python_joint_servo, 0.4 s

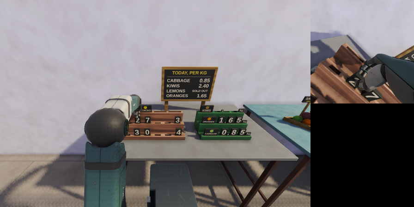R joints 91 21 91 25 -1, 67 -633 140, -1 -10 -99, 0 -99 10, 17, tips 15 31 125, 24 63 125, 6 64 125. Torso joints 491. Base. Head -90 28. Camera -60 82 630, 0 -88 -47, -100 0 0
arm.servo_j([1.583, 0.367, 1.596, 0.429, -0.019])
arm.gripper.move(0.017)
arm.move_thumb(0.015, 0.031, 0.125)
arm.move_index(0.024, 0.063, 0.125)
arm.move_middle(0.006, 0.064, 0.125)
torso.move(0.491)
base.move(0.000, 0.000, 0.000)
head.move(-1.571, 0.490)

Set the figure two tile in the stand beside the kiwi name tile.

arm.servo_j([1.585, 0.376, 1.606, 0.410, -0.020])
arm.gripper.move(0.000)
arm.move_thumb(0.015, 0.037, 0.125)
arm.move_index(0.024, 0.056, 0.125)
arm.move_middle(0.006, 0.056, 0.125)
